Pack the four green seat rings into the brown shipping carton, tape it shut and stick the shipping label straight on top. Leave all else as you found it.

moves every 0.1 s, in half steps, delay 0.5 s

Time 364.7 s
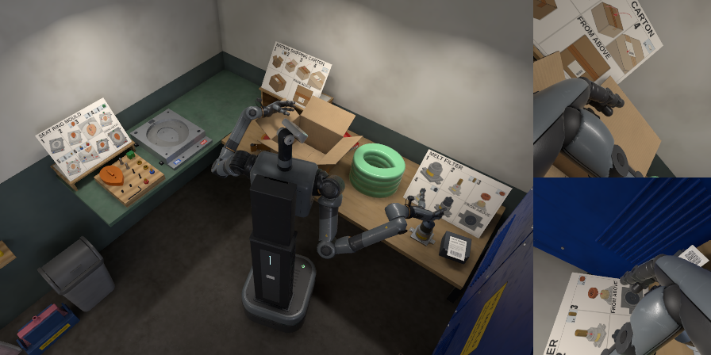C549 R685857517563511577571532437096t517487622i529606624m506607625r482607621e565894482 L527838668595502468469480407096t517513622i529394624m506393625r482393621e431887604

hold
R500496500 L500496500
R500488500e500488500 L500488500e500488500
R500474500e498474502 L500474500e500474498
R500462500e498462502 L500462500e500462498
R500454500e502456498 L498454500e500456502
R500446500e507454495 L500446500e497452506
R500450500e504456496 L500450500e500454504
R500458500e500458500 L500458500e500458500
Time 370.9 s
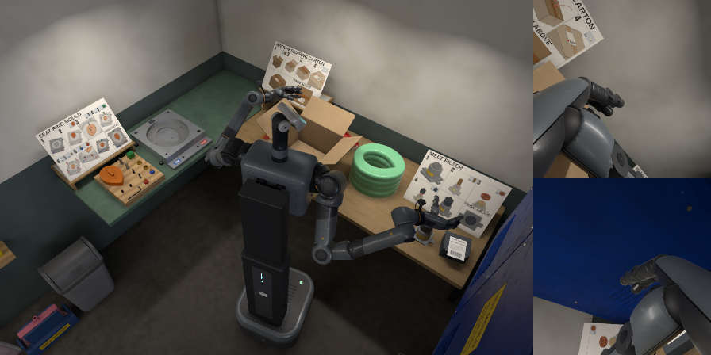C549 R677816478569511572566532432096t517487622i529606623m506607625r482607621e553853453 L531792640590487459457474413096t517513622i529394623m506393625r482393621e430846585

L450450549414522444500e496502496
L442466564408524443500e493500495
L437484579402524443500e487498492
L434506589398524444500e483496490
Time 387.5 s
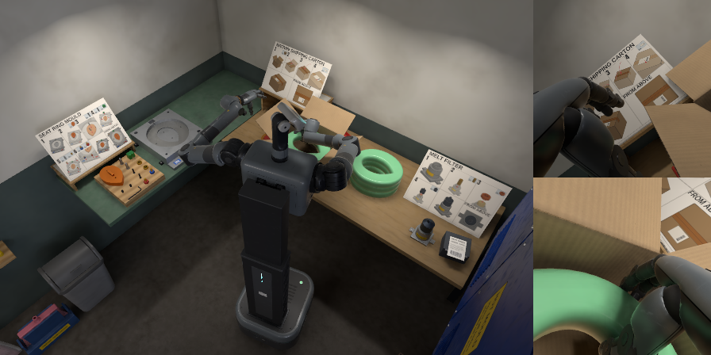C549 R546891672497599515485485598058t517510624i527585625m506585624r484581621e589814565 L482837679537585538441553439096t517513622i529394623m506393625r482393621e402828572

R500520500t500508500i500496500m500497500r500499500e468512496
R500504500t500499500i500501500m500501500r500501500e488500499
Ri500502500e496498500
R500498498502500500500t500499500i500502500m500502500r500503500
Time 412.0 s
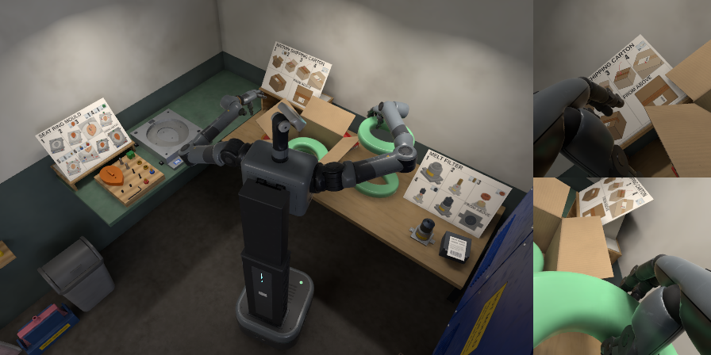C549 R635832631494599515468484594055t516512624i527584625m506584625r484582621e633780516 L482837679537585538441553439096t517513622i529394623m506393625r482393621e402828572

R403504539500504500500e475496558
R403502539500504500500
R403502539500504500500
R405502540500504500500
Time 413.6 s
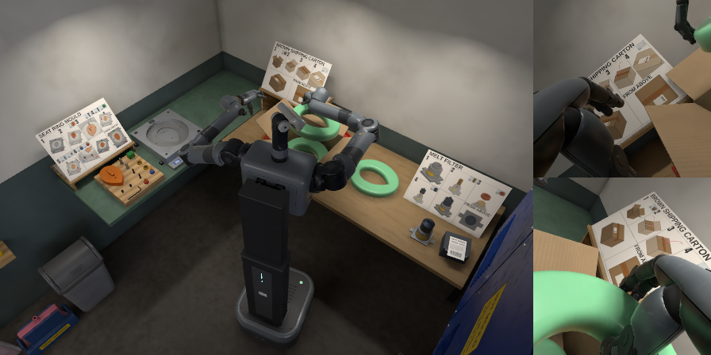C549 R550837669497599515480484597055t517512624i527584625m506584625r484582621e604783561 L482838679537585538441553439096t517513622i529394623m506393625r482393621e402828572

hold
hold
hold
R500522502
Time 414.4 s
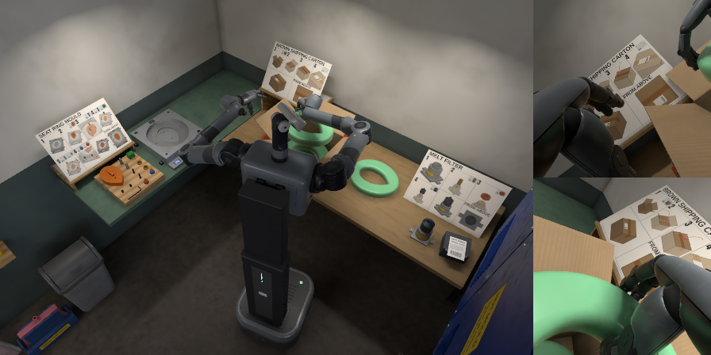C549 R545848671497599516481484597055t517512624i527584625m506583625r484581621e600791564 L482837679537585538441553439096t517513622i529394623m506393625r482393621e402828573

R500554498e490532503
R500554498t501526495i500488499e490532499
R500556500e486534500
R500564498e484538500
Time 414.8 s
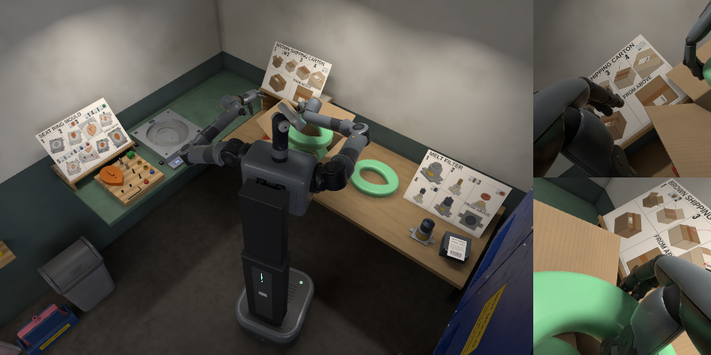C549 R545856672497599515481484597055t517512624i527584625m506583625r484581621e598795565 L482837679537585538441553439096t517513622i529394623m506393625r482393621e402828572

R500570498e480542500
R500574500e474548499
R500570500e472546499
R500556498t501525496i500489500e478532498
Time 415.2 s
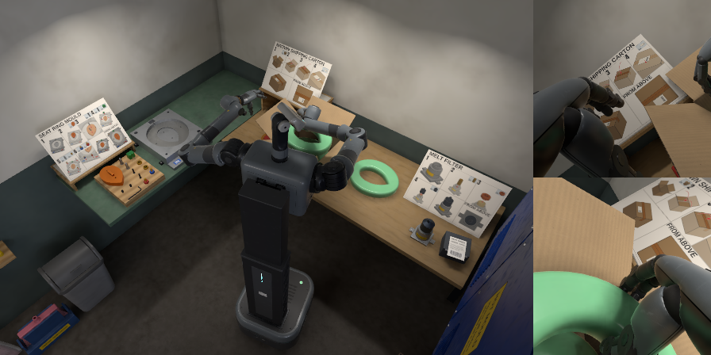C549 R545868672497599515481484597055t517512624i527583625m506583625r484581621e596802565 L482837679537585538441553439096t517513622i529394623m506393625r482393621e402828572

R500538498t500519497i500492500m500494499r500497500e484522498
R500520498500502500500t500507500i500497500m500498500r500499500e490512499
Rt500499500i500500499m500501500r500501500
Rt501499500i500501500m500501500r500501500
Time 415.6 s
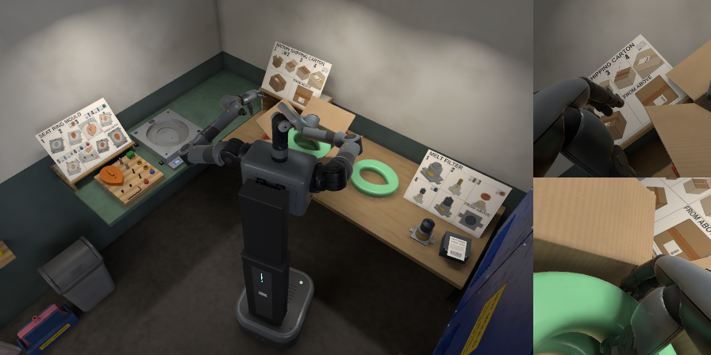C549 R545883672497599515481485597055t517512624i527583625m506583625r484582621e591812565 L482837679537585538441553439096t517513622i529394623m506393625r482393621e402828572

Rt501499500i500502500m500502500r500502500
Rt500498500i500502500m500502500r500503500
Rt500493500i500505500m500505500r499506500
R500500500t500489500i501509500m500509500r499509500
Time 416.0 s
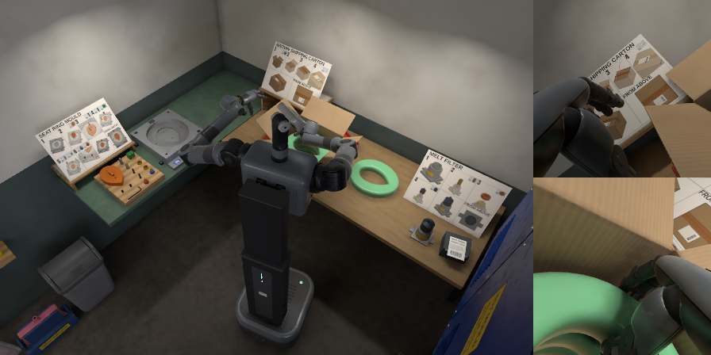C549 R545893672497599515481485597055t516512623i527584625m506584625r484582621e588817565 L482837679537585538441553439096t517513622i529394623m506393625r482393621e402828572

Rt500492500i501506500m500506500r499507500
Rt500496500i500502500
hold
Rm500499500
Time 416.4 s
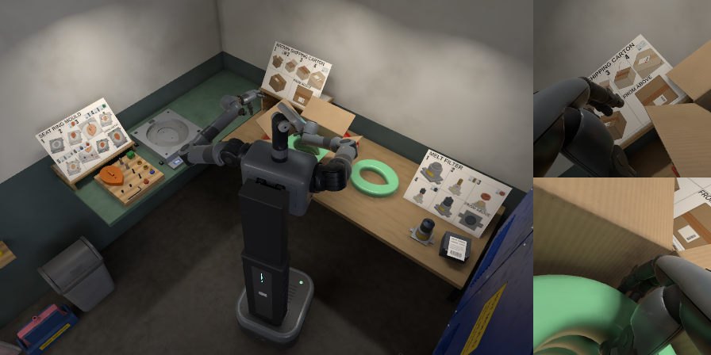C549 R545893672497599515481485597059t517510624i527586625m506586625r484584621e588817565 L482837679537585538441553439096t517513622i529394623m506393625r482393621e402828572

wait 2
R500456500t500501500
R500410500
R502390500
R500394496e534428500
R501394490e532426500
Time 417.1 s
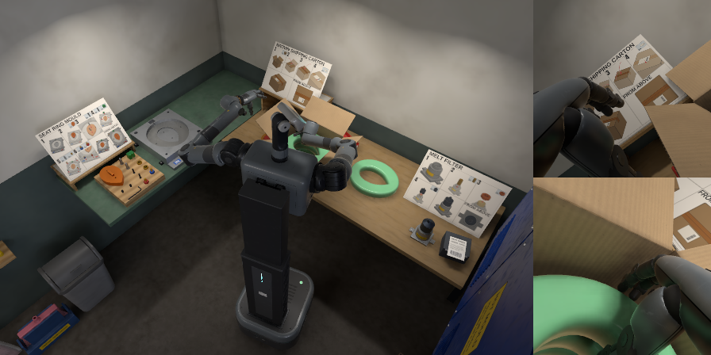C549 R545893672497599515481485597076t517500624i528592625m506593625r483593621e587817565 L482837679537585538441553439096t517513622i529394623m506393625r482393621e402828572

R502396482e535428490
R504396478
R509398477
R519410474
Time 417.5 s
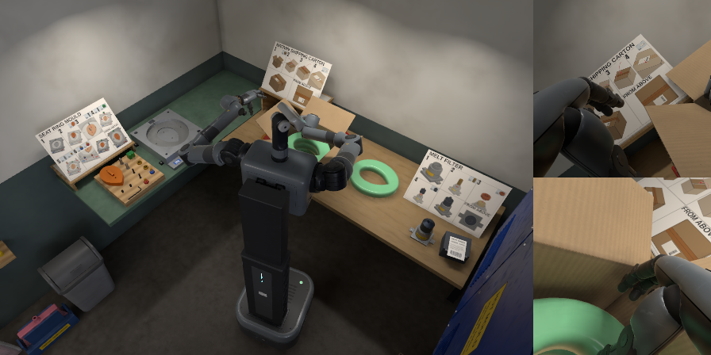C549 R545881672497599516482484597075t517501624i528592625m506592625r483593621e593809565 L482838679537585538441553439096t517513622i529394623m506393625r482393621e402828572

R531422473500498500500t500498500i500502500m500502500r500502500
R549442473
R565458475498498500500t500497500i500503500m500503500r500503500e543464459
R584476473498496500500e546472453
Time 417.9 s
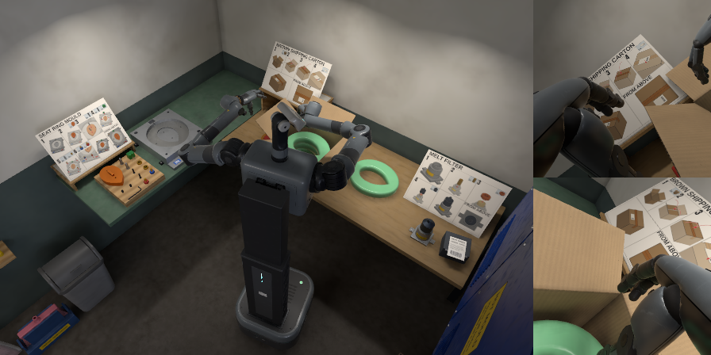C549 R545855669497599516482484597075t517501624i528592625m506592625r483593621e601794563 L482837679537585538441553439096t517513622i529394623m506393625r482393621e402828572

R594488472t500497500i500503500m500503500r500503500e548482445
R600494471498498500500e545486445
R602496471498498500500t500497500i500503500m500503500r500503500e541488444
R602496471500496500500m500503500e536490446
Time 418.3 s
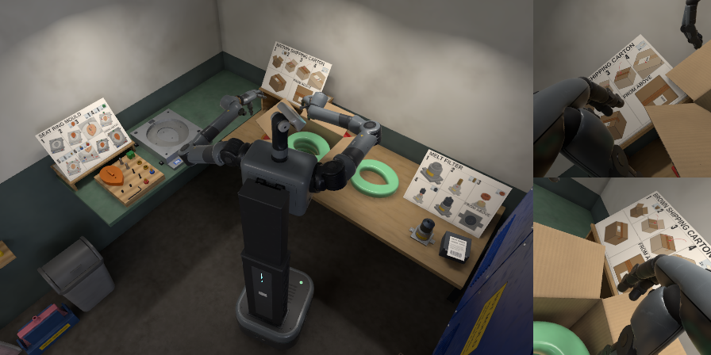C549 R552838663497599516481483597077t517500624i528594625m506594625r483594621e609785557 L482837679537585538441553439096t517513622i529394623m506393625r482393621e402828572

R600498471t500497500i500502500m500503500r500503500e530490449
R602498471498498500500i500502500m500503500
R600498469498498500500t500497500i500503500m500503500r500503500
R600502469500498500500i500502500
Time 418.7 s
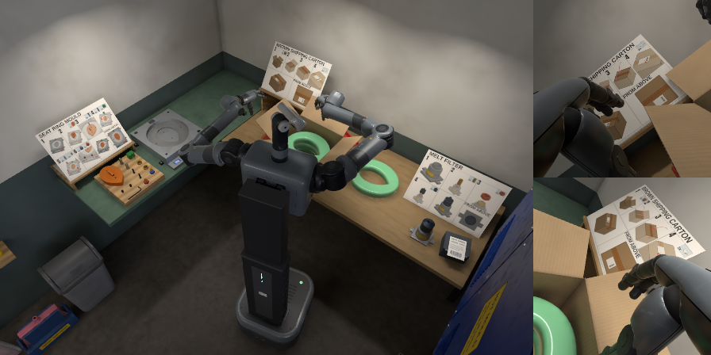C549 R571835657497599516479484596084t517497624i528597625m506597625r483597621e619780546 L482837679537585538441553439096t517513622i529394623m506393625r482393621e402828572

R598508467500498500500
R598512467498496500500
R599516465
R594520466500498500500e511510473
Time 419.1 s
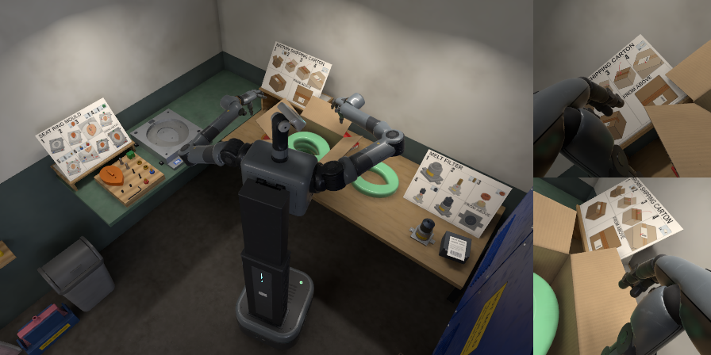C549 R593834650496599515477484596090t516493624i528600625m506600625r483600621e626778534 L482838679537585538441553439096t517513622i529394623m506393625r482393621e402828572

R588528466500498500500e509510477
R576540470
R561554477
R540568486
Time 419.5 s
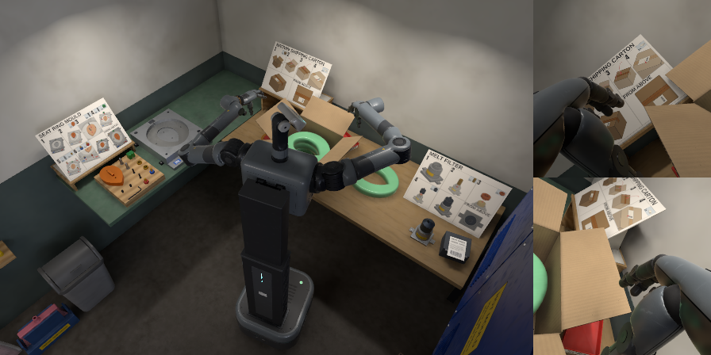C549 R615835643496599515475484595093t516492623i529602625m506602625r483602621e630780525 L482837679537585538441553439096t517513622i529394623m506393625r482393621e402828572

R523584493500498500500
R510596497
R504602498e494540517
R500606500
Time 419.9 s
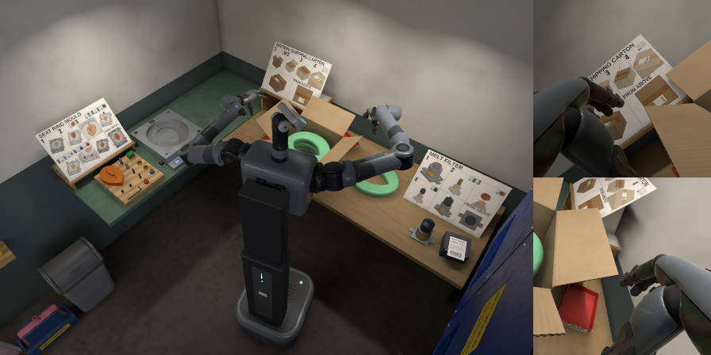C549 R634842636495599515473484595094t516492623i529602625m506602625r482602621e632783519 L482837679537585538441553439096t517513622i529394623m506393625r482393621e402828572

R500606500
R498606500
R500596500
R500562498
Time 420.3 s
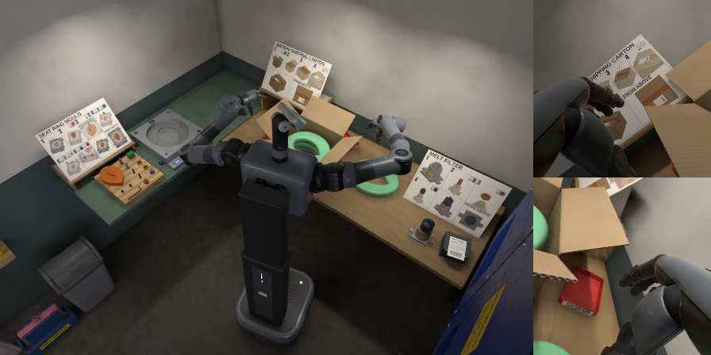C549 R640856633495599515472484595094t516492623i529602625m506602625r482602621e632792521 L482837679537585538441553439096t517513622i529394623m506393625r482393621e402828572

hold
R500498500
hold
hold
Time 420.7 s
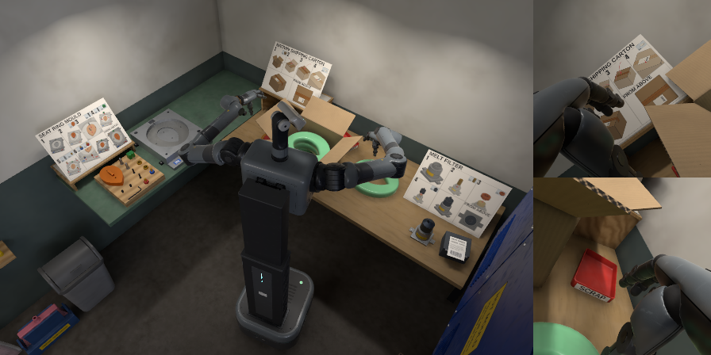C549 R640882633495599515472484595094t516492623i529602625m506602625r482602621e630803526 L482837679537585538441553439096t517513622i529394623m506393625r482393621e403827572

hold
R502498502
hold
hold
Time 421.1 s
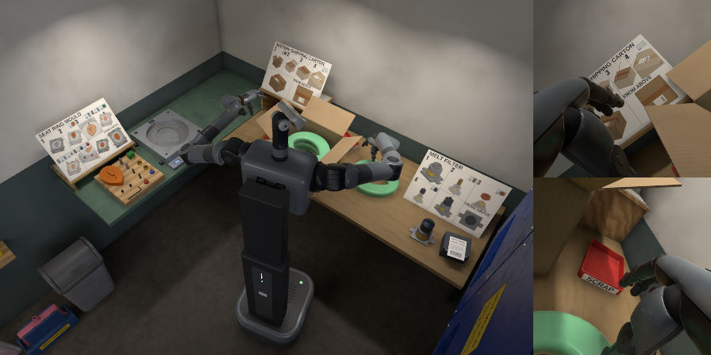C549 R640890633495599515472484595094t516492623i529602625m506602625r482602621e628809527 L482837679537585538441553439096t517513622i529394623m506393625r482393621e403827572

hold
R500534500500502500500
R502568500500506500500
R502584502500506500500
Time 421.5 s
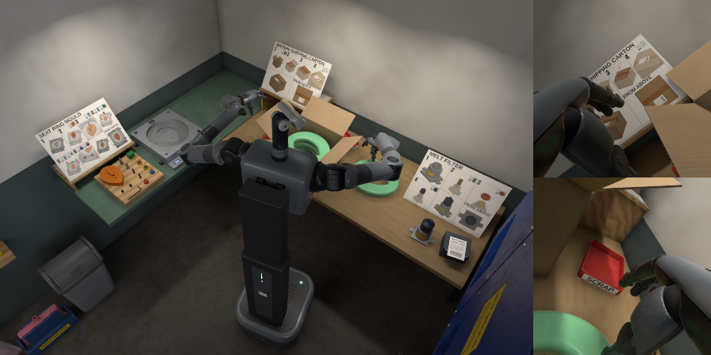C549 R640890633495599515472484595094t516492623i529602625m506602625r482602621e628808527 L482837679537585538441553439096t517513622i529394623m506393625r482393621e403827572

R504578502500506498500t500501500i500499500m500499499r500499500
R502568500
R502554500t500502500i500498500r500498500
R500546500m500499500
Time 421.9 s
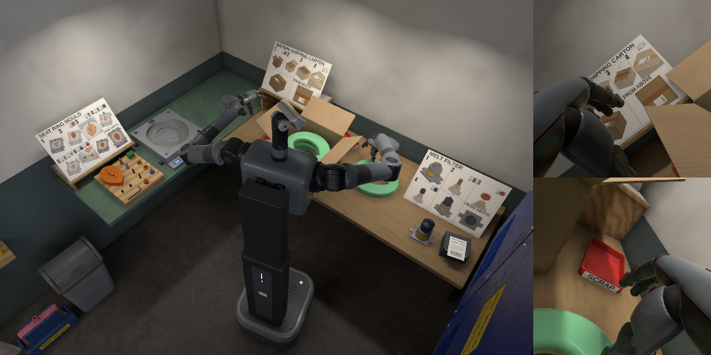C549 R640895633495599515473484595094t516492623i529602625m506602625r482602621e627810528 L482837679537585538441553439096t517513622i529394623m506393625r482393621e403827572

R500540500
R500524500
hold
hold
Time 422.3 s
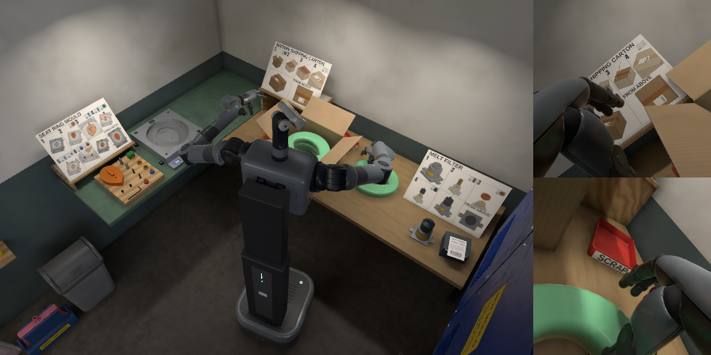C549 R641911634496599515477485596091t517493623i529601625m506601624r483601621e620821533 L482837679537585538441553439096t517513622i529394623m506393625r482393621e403827572

Rt500504500i500497500m500497500r500498500
Rt500509500i499492500m500491500r501493500
R500500500t500513500i499488500m500487500r501489500
Rt500512500i499489500m500488500r501489500
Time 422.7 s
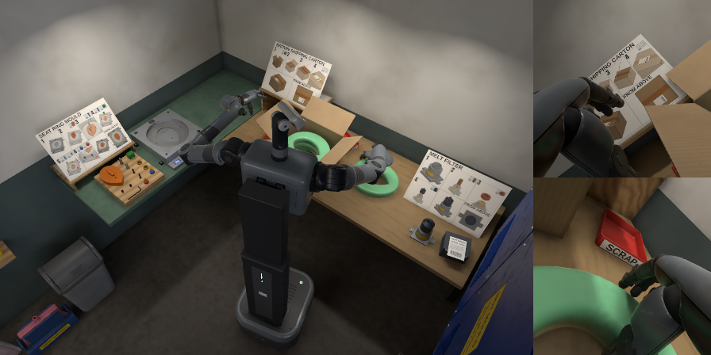C549 R640918634496599515477485596089t517494623i528599625m506600624r483600621e613827539 L482838679537585538441553439096t517513622i529394623m506393625r482393621e403827572

Rt500513500i499489500m500488500r501489500
Rt500506500i500501500
Rt500508500i500497500m500501500
Rt501520499i499491500m500498500
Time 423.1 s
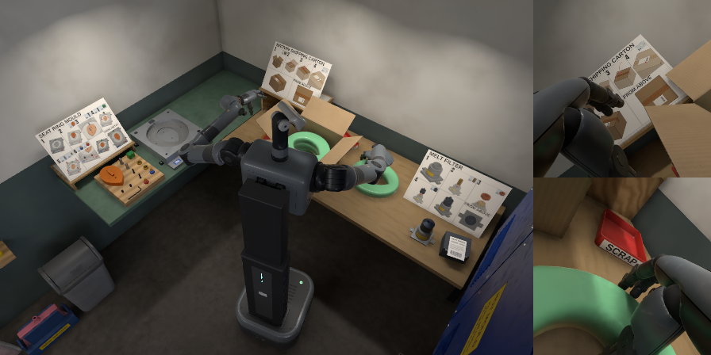C549 R641917634497599515477484596078t517500624i528594625m506595624r483596621e613827539 L482837679537585538441553439096t517513622i529394623m506393625r482393621e403827572

Rt502531495i499483499m500494499
Rm500492499
Rt502530494i498480498m500489498r500497500
Ri498479498m500488498r500495499
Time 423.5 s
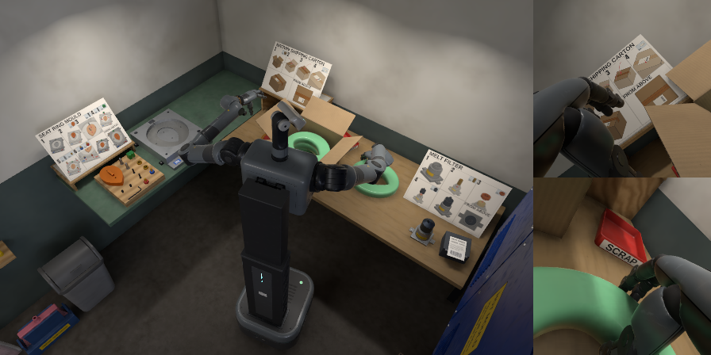C549 R641917634497599515477485596062t517508623i527587625m506585625r484583621e613827539 L482837679537585538441553439096t517513622i529394623m506393625r482393621e403827572

hold
hold
hold
hold
hold
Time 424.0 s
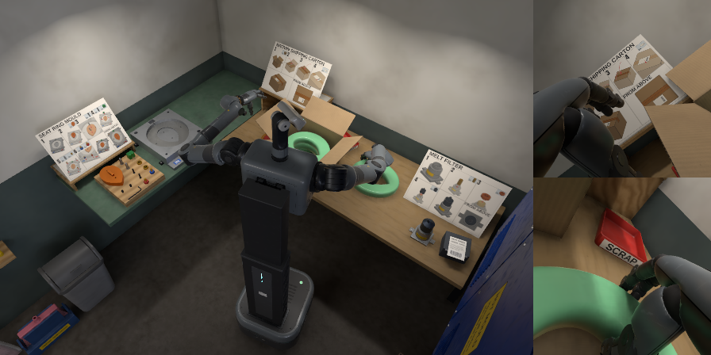C549 R641918634497599515477485596058t516512624i527587625m506586625r484583621e613827539 L482837679537585538441553439096t517513622i529394623m506393625r482393621e403827572

hold
R498500498
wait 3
R502476500e524480485
R502452500
R505434494t504531494i499482498r500496500
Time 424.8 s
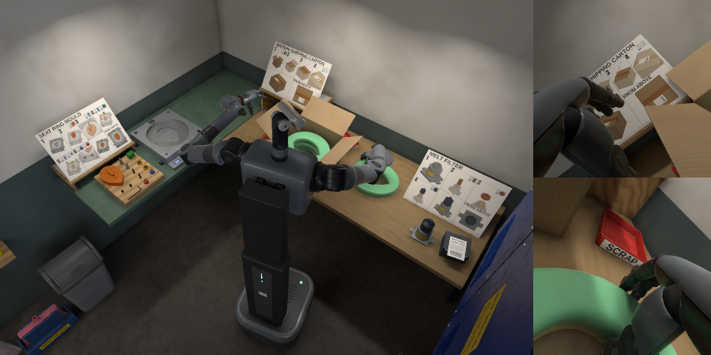C549 R640918634497599515477485596058t516511624i527586625m506585624r484582621e613827539 L482837679537585538441553439096t517513622i529394623m506393625r482393621e403827572

R507426489
R512416487
R513414487e536438468
R513412487e531438473
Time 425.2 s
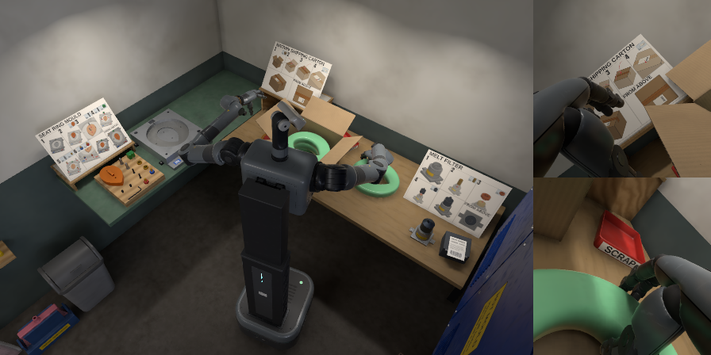C549 R641914634497599515477485596058t516511624i527585625m506585624r484581621e615826537 L482838679537585538441553439096t517513622i529394623m506393625r482393621e403827572

R513412487e525442471
R515414488e519446472
R516412486
R513412487
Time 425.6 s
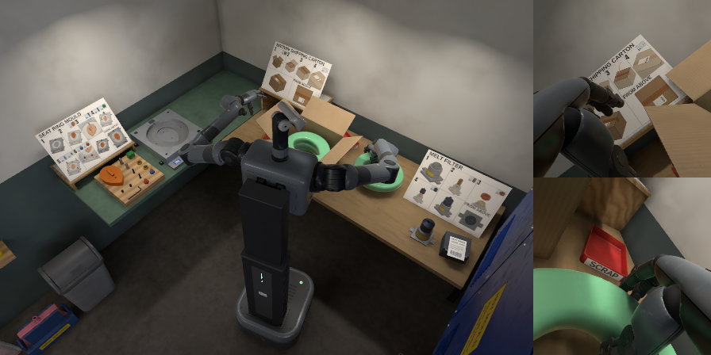C549 R642900632497599516477484596058t517511624i527585625m506585624r484581621e625815528 L482837679537585538441553439096t517513622i529394623m506393625r482393621e403827572

R513410487
R511406491
R504400496e504452484
R500394500e502450486
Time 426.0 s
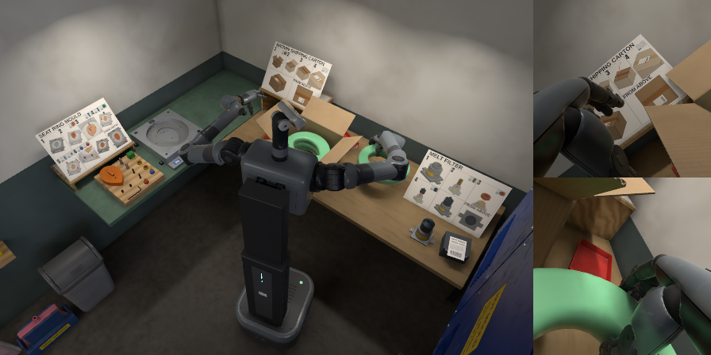C549 R646879629497599516477484596058t517511624i527585625m506585624r484581621e631802522 L482837679537585538441553439096t517513622i529394623m506393625r482393621e403827572

R498394500e500456486
R494402501
R481414506
R456444519
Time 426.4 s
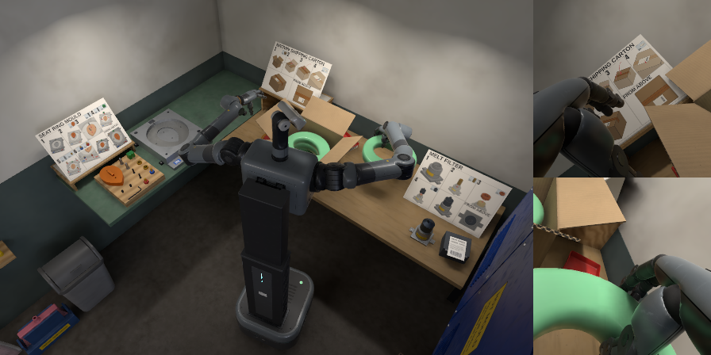C549 R649859627497599516477484596058t517510624i527585625m506585624r484581621e634793515 L482837679537585538441553439096t517513622i529394623m506393625r482393621e403827572

R428472530498502500500
R409492538
R403500541e493490529
R401502541e490488535
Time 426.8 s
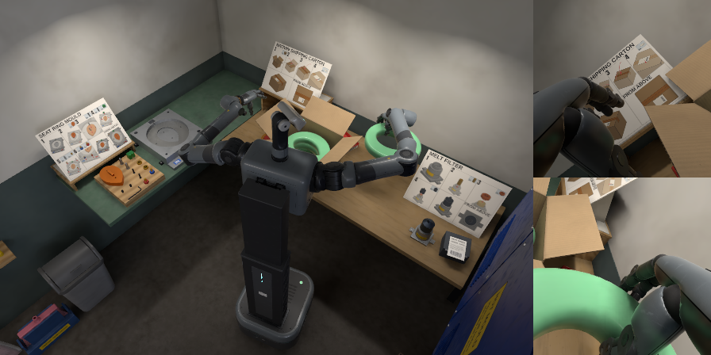C549 R647838627497599516477484596058t517510624i527585625m506585624r484581621e634783512 L482837679537585538441553439096t517513622i529394623m506393625r482393621e403827572

R401502539
R401502539500502500500
R403502539
R401504539
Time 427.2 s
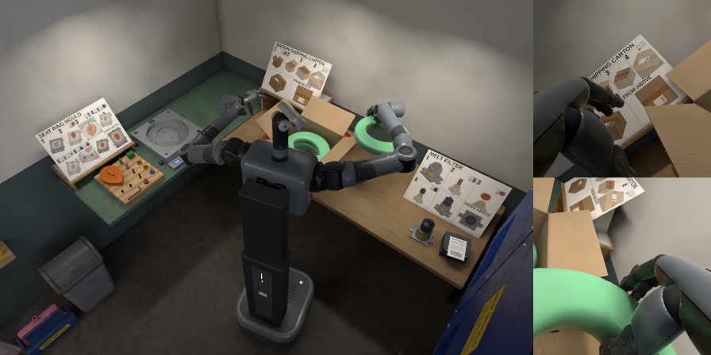C549 R632832634496599515478484596058t517510624i527585625m506585624r484581621e633780515 L482837679537585538441553439096t517513622i529394623m506393625r482393621e403827572

R401504539
R401502539500502500500e473504559
R403500539e469502559
R403502539e463508564
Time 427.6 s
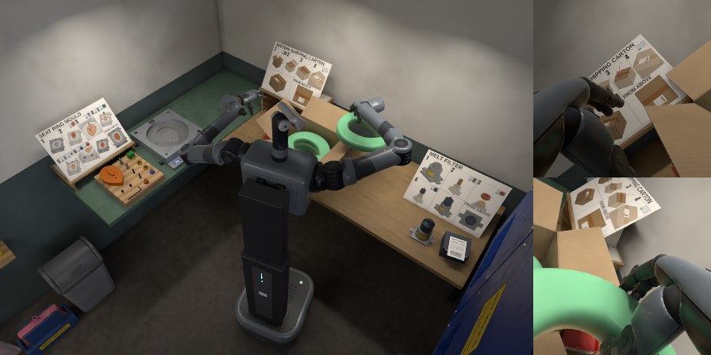C549 R610833643497599515479484596058t517510624i527585625m506585624r484581621e631779523 L482837679537585538441553439096t517513622i529394623m506393625r482393621e403827572

R401504539e459510562
R403502539
R401502539500502500500
R401500539
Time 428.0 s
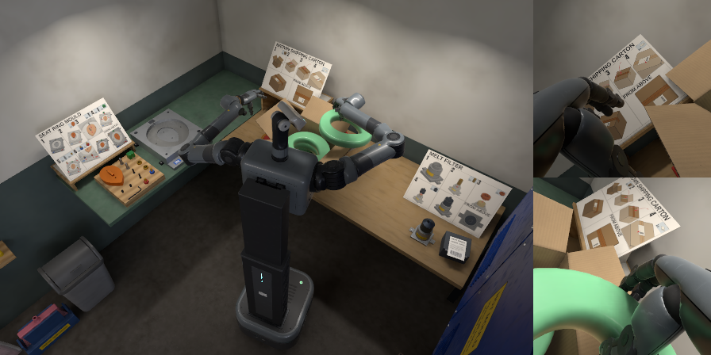C549 R589834652497599515479484597058t517510624i527585625m506585624r484581621e626781535 L482837679537585538441553439096t517513622i529394623m506393625r482393621e403827572

R405504538
R418514533e442510546
R433530527e447512538
R462552516
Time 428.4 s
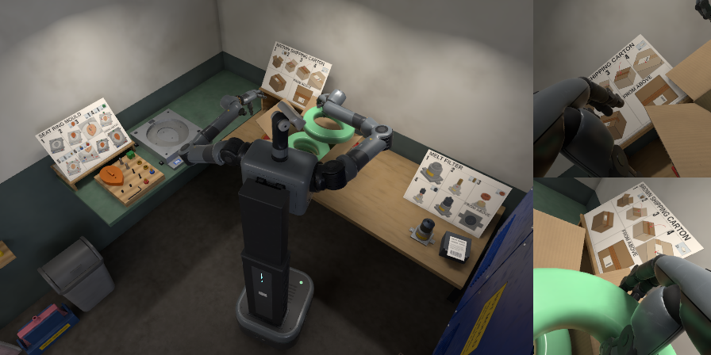C549 R568835662497599515480484597058t517510624i527585625m506585624r484581621e617783549 L482837679537585538441553439096t517513622i529394623m506393625r482393621e403827572

R487566505
R500550498
hold
hold
